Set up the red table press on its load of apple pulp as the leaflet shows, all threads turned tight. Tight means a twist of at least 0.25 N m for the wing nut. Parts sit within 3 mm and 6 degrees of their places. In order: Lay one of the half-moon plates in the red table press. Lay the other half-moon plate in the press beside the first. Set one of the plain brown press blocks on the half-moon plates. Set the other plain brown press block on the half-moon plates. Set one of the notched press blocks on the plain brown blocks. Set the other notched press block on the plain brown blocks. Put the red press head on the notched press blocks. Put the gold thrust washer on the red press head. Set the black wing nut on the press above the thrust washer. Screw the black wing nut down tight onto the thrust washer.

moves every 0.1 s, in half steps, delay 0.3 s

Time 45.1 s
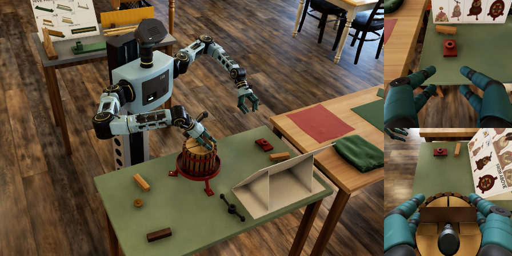C538 R528766564559575530545500411072t519454632i519542633m481556631r481444631e420738543 L596795663532564430409500458039t519528631i519472631m481471631r481529631e530745760

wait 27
Rt500497500i500504500m500490502r500509502
R497498499t500489500i500514500m500500502r500500502
Rt500482499i500522498m500509500r500491500
Rt500483498i500520497m500510499r500490499
Rt500490498m500509498r500491498
Rr500496499
Rm500502500
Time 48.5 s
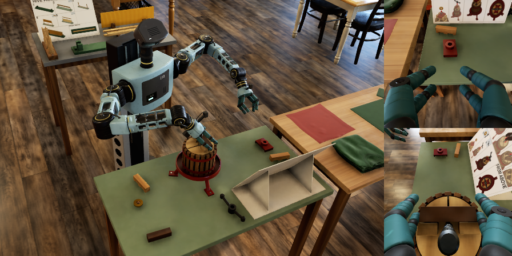C538 R528766564559575530545500411108t519437632i519561632m481563632r481437631e420738543 L596795663532564430409500458039t519528631i519472631m481471631r481529631e530745760

Rt500498499i500503499m500502499r500498499
R498482501t500497498i500504498m500503498r500497498
R498458501
R498424501
R497398499r500499500
R493382492500504500500
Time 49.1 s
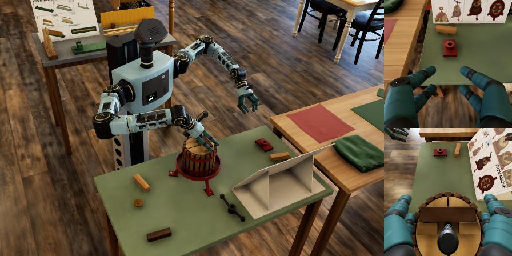C538 R528764564559575530545500411112t519431629i519569629m481569629r481431629e420737543 L596795663532564430409500458039t519528631i519472631m481471631r481529631e530745760

R489384483499510498500e506456511
R474412462501524497500e482466508
R462450439502536495500
R450490413502544495500
R444518394502548495500
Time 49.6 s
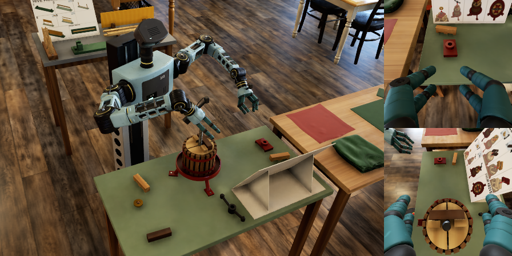C538 R527743561561575527540500409112t519430629i519570629m481570628r481430629e422729545 L596795663532564430409500458039t519528631i519472631m481471631r481529631e530744760

R448540385502550495500
R459558384501550493500
R471574386499550494500
R482584389499550494500e464526501
R490592391499550494500e479522500
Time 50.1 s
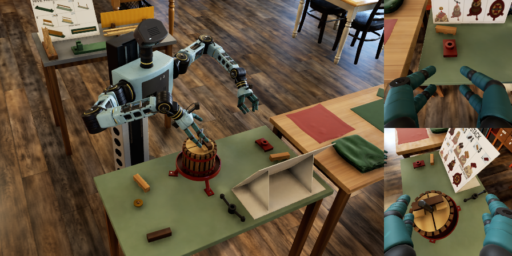C538 R517745540569572506508500400112t519430629i519570629m481570628r481430629e408733545 L596795663532564430409500458039t519528631i519472631m481471631r481529631e530745760

R497596395499550494500
R499600395497550495500
R502602396497550495500
R502602396496550493500
R503602398494550494500
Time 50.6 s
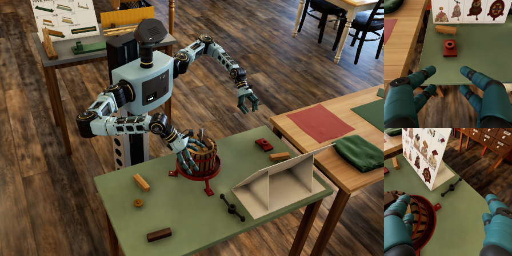C538 R515764517570569482474501404112t519430629i519570629m481570628r481430629e403739545 L596795663532564430409500458039t519528631i519472631m481471631r481529631e530745760

R506602399494550494500
R506602399494550494500e557520491
R507600400494550494500
R507598400493550495500
R505590410494544497500
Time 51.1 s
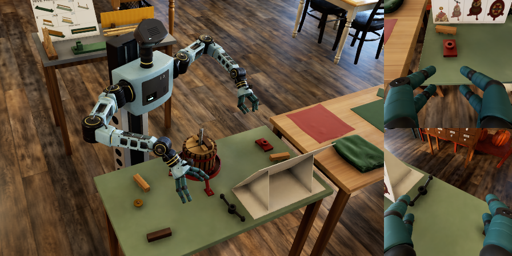C538 R516783497563566459445501416112t519430629i519570629m481570628r481430629e407743543 L596795663532564430409500458039t519528631i519472631m481471631r481529631e530745760

R504576425494538497500
R502552451495526498500
R502528474
hold
hold
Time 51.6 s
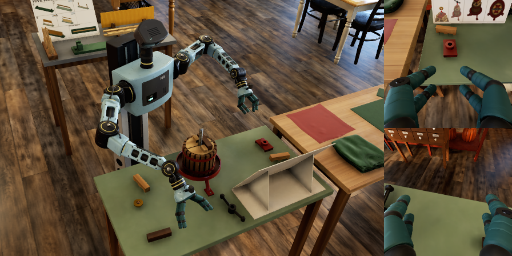C538 R517802477548563439421500439112t519430629i519570629m481570628r481430629e423750543 L596795663532564430409500458039t519528631i519472631m481471631r481529631e530745760

hold
hold
hold
R499498503
hold
R501498502
